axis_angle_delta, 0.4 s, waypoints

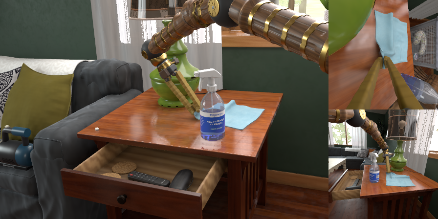R 726 783 675, 3 -59 -81, -6 -81 59, 3. Camera -645 274 1188, 85 41 -33, 41 -91 -7

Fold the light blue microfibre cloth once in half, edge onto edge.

position: 0.0 1.1 -0.3; rotation: -0.49 -0.87 0.03 0.5; gripper: 0.0
